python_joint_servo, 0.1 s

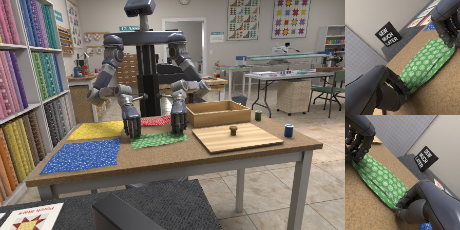R joints 36 39 -71 85 17 -53 26, 597 -101 22, 20 5 -98, 95 24 21, 0, tips 15 39 125, 21 52 126, 4 51 127, -12 47 122, -28 49 109. L joints 32 40 -70 83 16 -53 28, 601 79 22, 20 -5 -98, -94 26 -20, 0, tips 15 -40 124, 22 -54 126, 4 -55 125, -12 -48 121, -27 -50 109. Torso joints 562. Base. Camera 1487 -72 360, -95 15 -28, 17 98 -5
right.servo_j([0.634, 0.677, -1.233, 1.486, 0.288, -0.920, 0.462])
right.gripper.move(0.000)
right.move_thumb(0.015, 0.039, 0.125)
right.move_index(0.021, 0.052, 0.126)
right.move_middle(0.004, 0.051, 0.127)
right.move_ring(-0.012, 0.047, 0.122)
right.move_little(-0.028, 0.049, 0.109)
left.servo_j([0.559, 0.695, -1.213, 1.453, 0.279, -0.923, 0.494])
left.gripper.move(0.000)
left.move_thumb(0.015, -0.040, 0.124)
left.move_index(0.022, -0.054, 0.126)
left.move_middle(0.004, -0.055, 0.125)
left.move_ring(-0.012, -0.048, 0.121)
left.move_little(-0.027, -0.050, 0.109)
torso.move(0.562)
base.move(0.000, 0.000, 0.000)

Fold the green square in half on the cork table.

right.servo_j([0.632, 0.678, -1.233, 1.484, 0.291, -0.920, 0.462])
right.move_thumb(0.016, 0.053, 0.121)
right.move_index(0.020, 0.044, 0.123)
right.move_middle(0.004, 0.046, 0.124)
right.move_ring(-0.012, 0.048, 0.122)
right.move_little(-0.027, 0.050, 0.109)
left.servo_j([0.557, 0.696, -1.213, 1.451, 0.281, -0.923, 0.494])
left.move_thumb(0.016, -0.048, 0.121)
left.move_index(0.021, -0.046, 0.123)
left.move_middle(0.004, -0.054, 0.124)
